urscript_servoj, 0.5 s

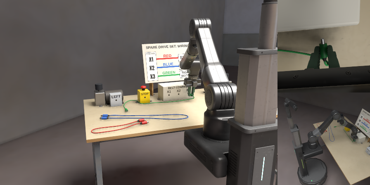R joints 10 54 69 2 46 -11, 678 -166 50, 20 0 -98, -1 -100 0, 15. Torso joints 453. Base. Camera -822 598 509, 94 -24 -26, -25 -97 -3
servoj([0.1716, 0.9347, 1.2062, 0.0434, 0.7974, -0.1871])
rq_move(219)
set_torso([0.453])
set_base([0.000, 0.000, 0.0000])

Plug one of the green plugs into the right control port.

servoj([0.1689, 0.9702, 1.1261, 0.0359, 0.8494, -0.1714])
rq_move(255)
set_base([0.000, 0.000, -0.0002])
